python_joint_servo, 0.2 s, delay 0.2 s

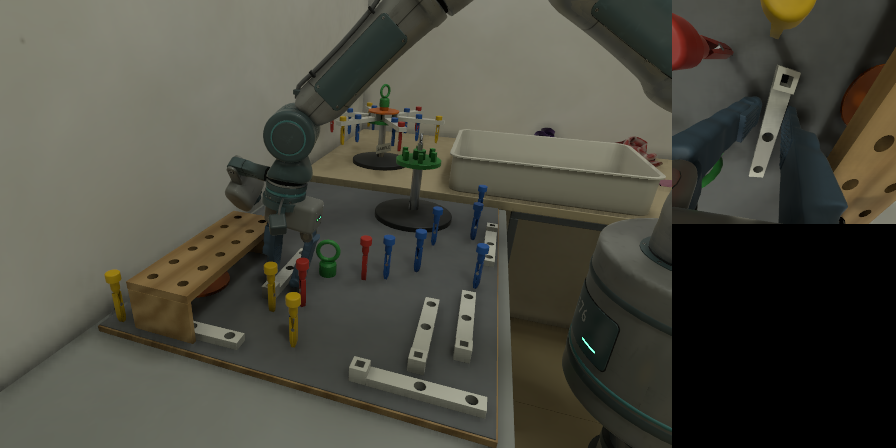R joints -4 50 86 -2 36 103, 689 39 26, 14 -1 -99, 98 -13 14, 29. Torso joints 142. Base. Camera 485 648 409, 15 -90 -41, -98 -18 3
arm.servo_j([-0.067, 0.872, 1.508, -0.038, 0.623, 1.803])
arm.gripper.move(0.029)
torso.move(0.142)
base.move(0.000, 0.000, 0.000)

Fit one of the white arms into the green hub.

arm.servo_j([-0.067, 0.877, 1.509, -0.039, 0.619, 1.804])
arm.gripper.move(0.009)
